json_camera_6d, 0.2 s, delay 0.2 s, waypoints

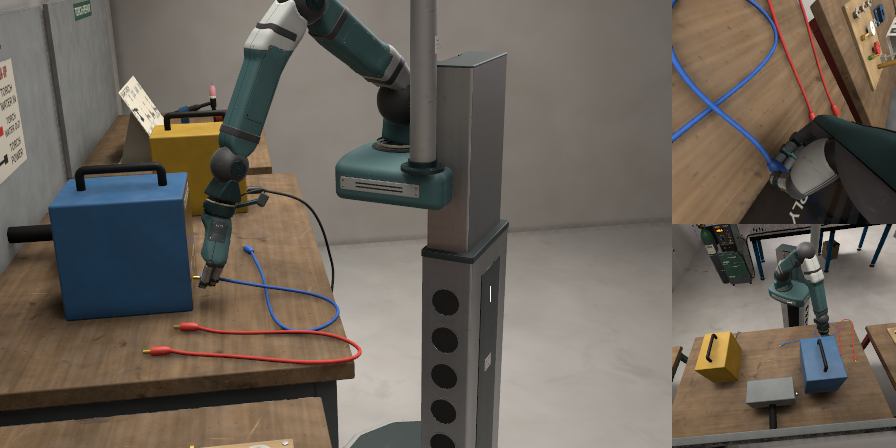R -259 106 1580, -31 66 68, -1 71 -70, 11, tips 13 35 123, 20 60 125, 4 61 125. Base. Camera 1507, -3 -95 -32
{"arm": {"position": [-0.259, 0.106, 1.580], "rotation": [0.952, 0.219, 0.214, -0.007, 0.715, -0.699], "gripper": 0.011, "thumb": [0.013, 0.035, 0.123], "index": [0.020, 0.060, 0.125], "middle": [0.004, 0.061, 0.125]}, "base": [0.000, 0.000, 0.000]}

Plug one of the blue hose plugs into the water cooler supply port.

{"arm": {"position": [-0.259, 0.095, 1.576], "rotation": [0.953, 0.218, 0.212, -0.008, 0.715, -0.699], "gripper": 0.000, "thumb": [0.015, 0.061, 0.112], "index": [0.020, 0.043, 0.118], "middle": [0.004, 0.051, 0.120]}, "base": [0.001, 0.000, 0.000]}
